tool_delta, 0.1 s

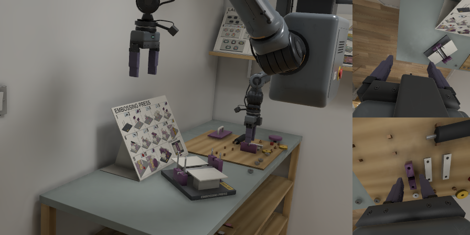R 405 534 1937, 0 100 -1, 47 1 88, 42. L -89 159 1263, 0 100 0, 47 0 88, 94. Base. Camera 1459, 2 23 97, 100 -8 0

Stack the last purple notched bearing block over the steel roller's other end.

R500500517500500500500 L500500500 B500500500
